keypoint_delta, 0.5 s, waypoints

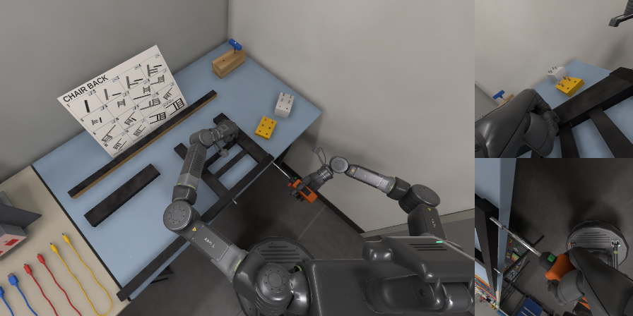R 300 920 275, -79 -1 -61, -8 99 10, 0, tips 16 38 121, 21 58 123, 5 41 117, -13 54 122, -28 58 108. L 50 897 533, 31 92 22, -63 37 -68, 0, tips 21 -44 80, 17 -50 125, 6 -43 75, -10 -40 66, -23 -39 60. Base. Camera 930, 6 90 43, 100 -7 0

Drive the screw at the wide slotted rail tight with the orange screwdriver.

R494500507499500501499500501t497530485i499485495m500495496r500500500l502495499 L506529498496502489496504489t500499500i500502499m500500500r500500500l500500500 B500500500
